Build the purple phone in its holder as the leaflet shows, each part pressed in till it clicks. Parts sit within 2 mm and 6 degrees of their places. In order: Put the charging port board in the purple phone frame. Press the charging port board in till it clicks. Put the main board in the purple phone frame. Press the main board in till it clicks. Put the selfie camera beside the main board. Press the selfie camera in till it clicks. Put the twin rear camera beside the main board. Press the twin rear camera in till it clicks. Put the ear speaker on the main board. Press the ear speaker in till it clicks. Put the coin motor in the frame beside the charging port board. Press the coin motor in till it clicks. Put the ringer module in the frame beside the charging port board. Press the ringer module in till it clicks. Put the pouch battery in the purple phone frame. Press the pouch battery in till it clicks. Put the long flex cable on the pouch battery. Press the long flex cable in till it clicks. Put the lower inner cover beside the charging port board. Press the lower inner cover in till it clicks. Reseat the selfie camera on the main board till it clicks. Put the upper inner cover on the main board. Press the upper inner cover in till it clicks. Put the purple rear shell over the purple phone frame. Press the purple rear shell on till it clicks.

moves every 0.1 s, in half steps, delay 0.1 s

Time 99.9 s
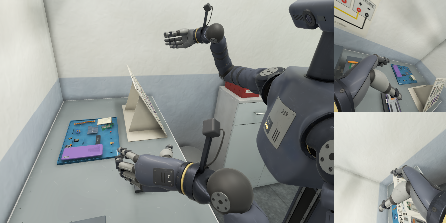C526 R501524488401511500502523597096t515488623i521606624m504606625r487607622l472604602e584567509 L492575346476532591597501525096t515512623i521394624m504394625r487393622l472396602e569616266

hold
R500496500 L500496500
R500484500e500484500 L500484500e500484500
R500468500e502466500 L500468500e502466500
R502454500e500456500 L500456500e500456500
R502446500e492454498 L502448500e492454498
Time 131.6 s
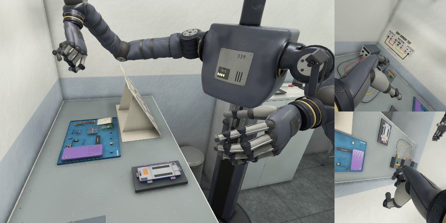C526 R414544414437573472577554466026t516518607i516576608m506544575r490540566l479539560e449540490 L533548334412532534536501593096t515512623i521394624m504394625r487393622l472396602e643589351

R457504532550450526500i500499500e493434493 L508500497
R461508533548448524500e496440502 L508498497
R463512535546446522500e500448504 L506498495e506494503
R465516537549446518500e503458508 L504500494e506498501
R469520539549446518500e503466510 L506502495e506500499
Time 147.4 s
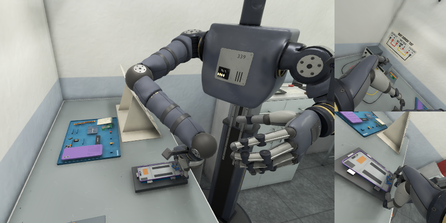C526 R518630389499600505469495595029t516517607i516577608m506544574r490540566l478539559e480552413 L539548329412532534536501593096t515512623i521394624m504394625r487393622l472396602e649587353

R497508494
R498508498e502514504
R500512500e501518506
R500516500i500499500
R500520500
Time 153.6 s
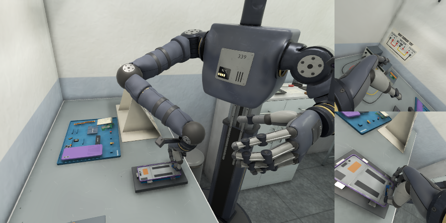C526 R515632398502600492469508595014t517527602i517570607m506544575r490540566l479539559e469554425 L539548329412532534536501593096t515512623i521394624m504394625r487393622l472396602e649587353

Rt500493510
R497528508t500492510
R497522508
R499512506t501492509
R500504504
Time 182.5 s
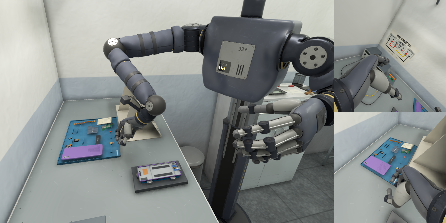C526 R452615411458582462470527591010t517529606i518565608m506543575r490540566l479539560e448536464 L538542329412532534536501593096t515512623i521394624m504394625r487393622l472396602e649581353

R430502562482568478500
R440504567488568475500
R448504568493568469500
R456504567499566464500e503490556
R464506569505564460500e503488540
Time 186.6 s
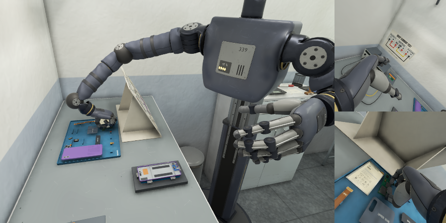C526 R433636468516599505589483542003t518533607i518559609m506543569r490540561l479539555e451546491 L539542329412532534536501593096t515512623i521394624m504394625r487393622l472396602e649581353

R500476500
R500472500t500501499i501496498m500501498r500501498l500501498
R500476500r500502500l500501500
R500486500m500501500
Rm500500501
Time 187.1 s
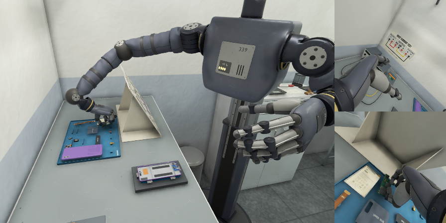C526 R433630468516599505589483541004t518532607i519559609m506544566r490541559l479540554e451542494 L539542329412532534536501593096t515512623i521394624m504394625r487393622l472396602e649581353

Rm500500502r499500501l500500501
hold
R500496500
R497480492500494500500
R492464479500484502500
R480460450500466502500
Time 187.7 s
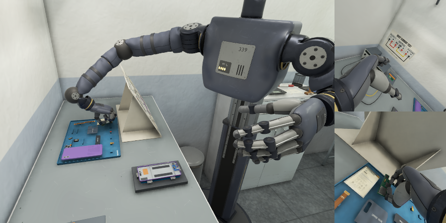C526 R432627467516599505588483544004t518532607i519559609m506544568r490541560l478540555e450541493 L538542329412532534536501593096t515512623i521394624m504394625r487393622l472396602e649581353

R470464423500446502500
R469474411500434502500
R471484411498428502500e494490411
R477490418498426504500
R480494424498426504500
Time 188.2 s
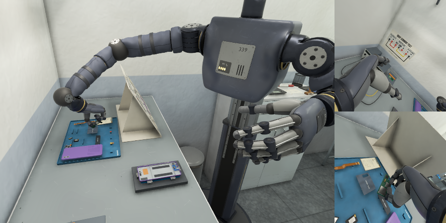C526 R424620446510599511551486585004t518532607i519559609m506544568r490541560l478540555e448539472 L538543329412532534536501593096t515512623i521394624m504394625r487393622l472396602e649581353

R484498430498426502500t500502498
R486498431498426502500m500500499
R490500433498426502500r500500499l501500499
R493500435496426502500
R497500438496426502500m500500499
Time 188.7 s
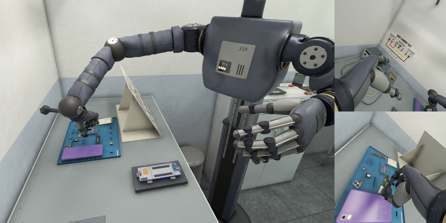C526 R420619427500599512483488598004t518533607i519559609m506544567r490541560l479540554e449536460 L538543329412532534536501593096t515512623i521394624m504394625r487393622l472396602e649581353

R501500438496426500500r500501499
R507500438496426500500m500500498l500501499
R511500441496426500500t500503498r500501499
R517500443496426500500i500495497r500500499
R523500446496428498500
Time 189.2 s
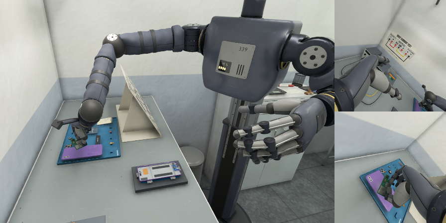C526 R421619409493600506423491564004t518533606i519559609m506544565r490542558l478541553e449532459 L538542329412532534536501593096t515512623i521394624m504394625r487393622l472396602e649581353

R528498448498428498500
R534500453498426498500e497480510
R540500455496426498500e495478516 Le500500500
R546500460496426498500
R551502464498426496500
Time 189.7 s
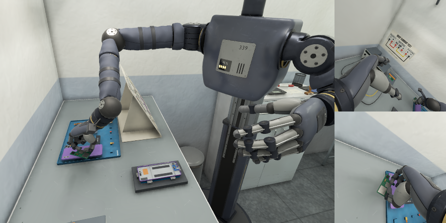C526 R432620395494600499401494492004t518533607i518559609m506544565r490542558l478541553e447527462 L539543329412532534536501593096t515512623i521394624m504394625r487393622l472396602e649581353

R553500468500428496500
R556500475500428496500e497506532
R560500477500426496500e496516546
R564502481500426496500e498522542
R568502484500426496500e499518538
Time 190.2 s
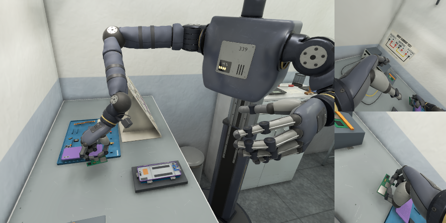C526 R448620387499600498430498429004t518533607i518559609m506544565r490542558l478541553e447528471 L539543329412532534536501593096t515512623i521394624m504394625r487393622l472396602e649581353

R571504486500426496500e502518524
R575506488500426498500e501512516
R581506489500426498500e500506502
R587512493502428496500e502506482
R593518494502432498500e501496462
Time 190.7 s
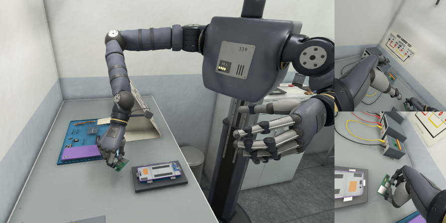C526 R470621384502600499492500400004t518533607i518559609m506544565r490542558l478541553e447531473 L539542329412532534536501593096t515512623i521394624m504394625r487393622l472396602e649581353

R593528496502438498500e503490442
R568534500502456498500e505496446
R536536501500476500500
R514524501500490500500
Rt499503498i501496498m500500499r500501499l500500499
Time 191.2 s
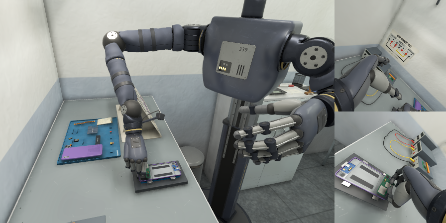C526 R485629384502600501527501404004t518533607i518559609m506544565r490542558l478541553e448532462 L539543329412532534536501593096t515512623i521394624m504394625r487393622l472396602e649581353

R500500502
hold
hold
R500506500500496500500
R500510502500492500500
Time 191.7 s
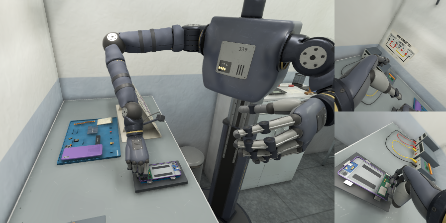C526 R486630384502600501528501404004t517533607i518559609m506544564r490543557l478541552e448532462 L539542329412532534536501593096t515512623i521394624m504394625r487393622l472396602e649581353

R500508502t499501498i500497498m500500502r500499501l501500501
R500506500500498498500r500499502l501499502
Rm500500503
Rt500501499r500499502l500499502
hold
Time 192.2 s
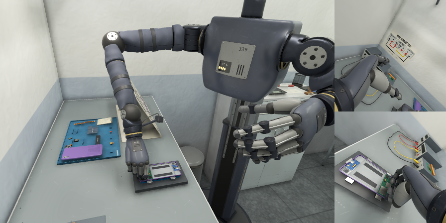C526 R486631384503600501531500405004t517532606i518559608m506544566r490542559l479540554e448531460 L539542329412532534536501593096t515512623i521394624m504394625r487393622l472396602e649581353

Rt500502499i501496498
Ri501497499
Rt500501500i500499500
Rt500499500i500501500
Rt500497501i500502500
Rt500496500i500504500
Ri499504500
Rt500497500
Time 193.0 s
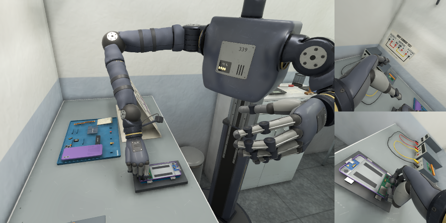C526 R486631384503600502531500405008t517530606i518562608m506544567r490541560l478540555e448531460 L539542329412532534536501593096t515512623i521394624m504394625r487393622l472396602e649581353

Rt499498500
Rt499498500
R500498500
R500492500
R500488500t500501500i499502500m500500501r500500501
R500488500i500501500m500499504r500500502l500500502
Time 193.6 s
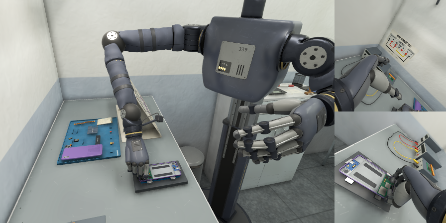C526 R486630384503600501531500405011t517528606i518564608m506544567r490541560l478540555e448530460 L538542329412532534536501593096t515512623i521394624m504394625r487393622l472396602e649581353

R502492500t501502501m500499505r500500503l501499503
Rm500500505r500500503
Rl501499503
Rm500500502r500500502
Rt500504500i500496500r500499503l500500502
R502502502i500495500r500499502
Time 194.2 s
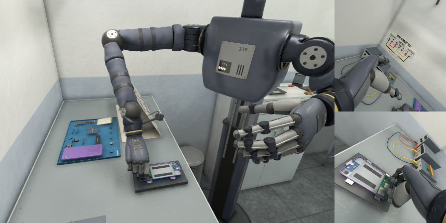C526 R486629384503600502531500405009t517530607i518565608m506543574r490541564l479539559e448529460 L538542329412532534536501593096t515512623i521394624m504394625r487393622l472396602e649581353

R502502504500500502500t500504500i501495500
R506504504500500504500i501495500
R508506505498500504500t500502500i501495500
R506506504i500495500
R504504504498500502500t500502500i500495500
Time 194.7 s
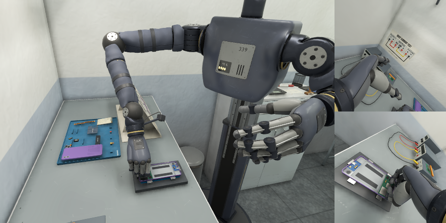C526 R487630385501600501531500405000t517535607i519557608m506543574r490540566l479539560e448533463 L539542329412532534536501593096t515512623i521394624m504394625r487393622l472396602e649581353

R502504502500500502500t500503500i500495500
R502508500t500503500
R500512500t500503499
R500516502t500504500i500499500
R500522504
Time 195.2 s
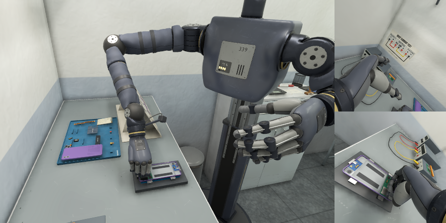C526 R487631385500600500531500405000t517538606i519551607m506543574r490540566l479539560e448534463 L539542329412532534536501593096t515512623i521394624m504394625r487393622l472396602e649581353

R500526504
R500530504t500503501
R499532506
hold
Rt500498501i499501502
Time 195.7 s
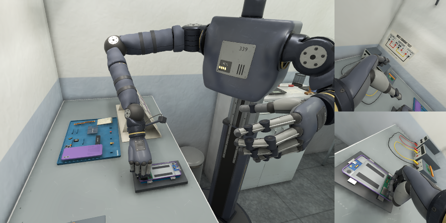C526 R487631385500600499531499405000t517540605i519551606m506543574r490540566l479539560e448535463 L539542330412532534536501593096t515512623i521394624m504394625r487393622l472396602e649581353

Rt501501500i500499501m500500499r500500498l500500499
Rt500502499i500498500m500500497r500500497l501500497
Rt501503500
R499524508m500500497r500500497l501501497
R499516508m500500497r500500497l501500497
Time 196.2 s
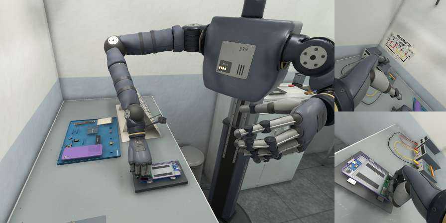C526 R487632385500600499531499405000t518539603i520551604m507543571r490540563l479539557e448535463 L539542330412532534536501593096t515512623i521394624m504394625r487393622l472396602e649581353

R499508506
R499498506m500500497r500500497l500500498
R499492506m500500497l500500498
R500490504m500500497r500501497l500500498
R502492500t500503499i500497499m500500497l500501498
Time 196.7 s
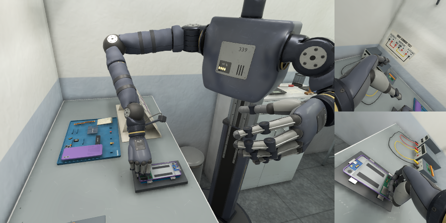C526 R487630386500600501531500405000t518540605i519551606m507543566r491540558l479539553e448533464 L539542329412532534536501593096t515512623i521394624m504394625r487393622l472396602e649581353

Rm500500497
Rm500501498r499501498
Rt501504499m500501498l500501499
Rm500501499
R500498500t500499500i499503500m500500502r500500502l500500501
Rt500493501i499510501m500499505r500499504l500499504
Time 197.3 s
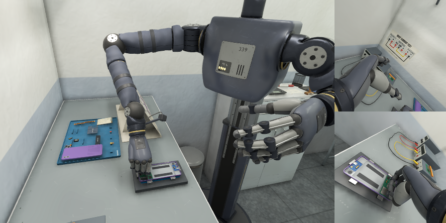C526 R487629385500600501531500405000t518540606i519551607m507544563r490541557l478541551e448533463 L538542329412532534536501593096t515512623i521394624m504394625r487393622l472396602e649581353

R500496500t500489501i498513501m500499510r500499507l501498507
R500496500i499511501r500499505 L500500500
R500496502i499506500
R500496502t500498500m499500503r500500502l500500502
R500496500r500500502
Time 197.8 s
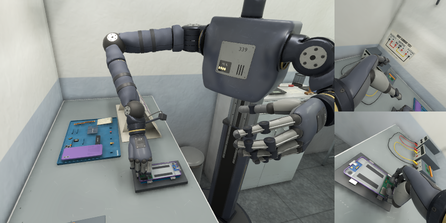C526 R487628386500600501531501405010t518529607i517565608m507543573r490540564l479539558e448532464 L538542329412532534536501593096t515512623i521394624m504394625r487393622l472396602e649581353

Rr500500502
hold
Rr500500501
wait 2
R500502500t500505500i501495500
R500504500
R500506500
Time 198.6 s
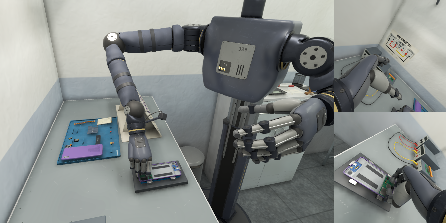C526 R487629385500600501531501405005t518532607i518562608m506543574r490540566l478539559e448532464 L539542329412532534536501593096t515512623i521394624m504394625r487393622l472396602e649581353

R500508502t500502500i500495500
R500508502i500495500
R500506500498500500500t500501500i500495500
R500506500t500502500i501495500
R500508500t500503500i501495500
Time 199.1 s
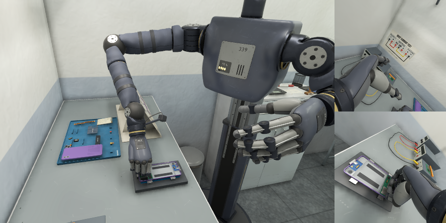C526 R487631386500600500531500405000t518535607i519556608m506543574r490540566l478539559e448534464 L539542329412532534536501593096t515512623i521394624m504394625r487393622l472396602e649581353

R500510500t500503500i501495500
R500514502t500503500
R500518504t500503500
R498522504t500503501
R497528506
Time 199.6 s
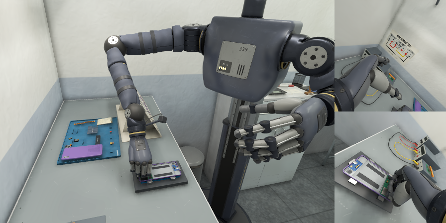C526 R488631385500600498531498405000t518539605i520551606m506543574r490540566l478539559e448535464 L539542330412532534536501593096t515512623i521394624m504394625r487393622l472396602e649581353

R497532506t500503501
R497536506
R498538506
hold
Rt500498501i499502502
Rt500501500i499500501m500500498r500500499l500500499
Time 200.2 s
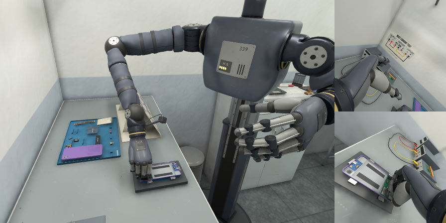C526 R488631385500600498531498405000t518539604i520550605m506543575r490540566l478539559e448536464 L539542330412532534536501593096t515512623i521394624m504394625r487393622l472396602e649581353

Rt501502500i500499501m500500497r500500497l501500497
hold
R497528508m500500497r500500497l501501497
R497520508m500500497r500500497l501501497
R497508508
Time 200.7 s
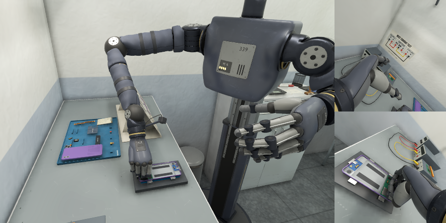C526 R488632385500600498531498405000t518539603i520550604m506543571r490540562l479539556e448536464 L539542330412532534536501593096t515512623i521394624m504394625r487393622l472396602e649581353

R497498506m500500497r500500497l500500498
R499492506m500500497r500501497l500500498
R500488504i500497500m500500497l500500498
Rt500503499i500497499m500500497r500501498l500501498
Rm500500497r500501498
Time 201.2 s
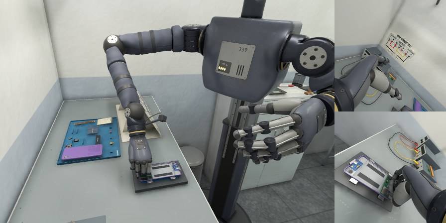C526 R487630386500600500531500405000t518539605i520551607m506543566r490541558l479540553e448534464 L538542329412532534536501593096t515512623i521394624m504394625r487393622l472396602e649581353

Rt500504499i500497499l500501499
Rm500501498r499501499l500501499
R500500500
R500498500t501499499i500503499m500500502r500500502l500500501
Rt500493501i499510500m500499505r500499504l501499503
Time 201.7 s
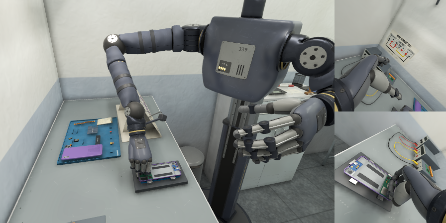C526 R487629385500600500531500405000t517539606i519551607m506544563r490542557l478541551e448534464 L538542329412532534536501593096t515512623i521394624m504394625r487393622l472396602e649581353

R500496500t500490502i498514501m500500507r500499508l501498507
Rt500491502m500500505 L500500500
R500496502
R500496502t500498499i500502500m500500502r500500502l500500502
R500496500m500500502r500500502
